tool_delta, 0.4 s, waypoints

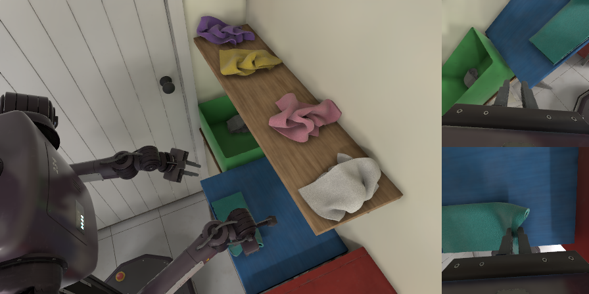R 46 943 320, 11 99 9, 35 4 -93, 9. L -133 880 570, 62 74 25, -28 51 -81, 22. Base. Camera 1800, -4 79 61, 100 5 0

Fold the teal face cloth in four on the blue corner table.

R504469474498506500491 L488489495500500480500 B500500500
